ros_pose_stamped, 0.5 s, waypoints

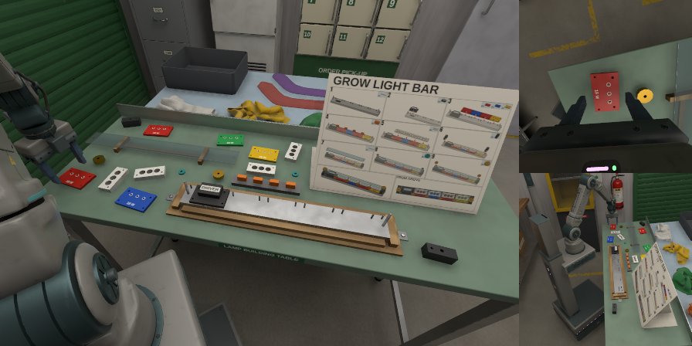R 533 61 42, 0 0 -100, 68 -73 0, 72. Base. Camera -132 -162 509, 62 -35 -71, -48 -88 1
pose: {position: {x: 0.5328, y: 0.0613, z: 0.0420}, orientation: {x: -0.930, y: -0.367, z: -0.001, w: 0.002}}
gripper: {position: 0.0722}
base: {forward: 0.0000, left: 0.0000, turn_left: 0.000}

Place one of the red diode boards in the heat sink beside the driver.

pose: {position: {x: 0.5335, y: 0.0598, z: 0.0131}, orientation: {x: -0.932, y: -0.363, z: -0.001, w: 0.002}}
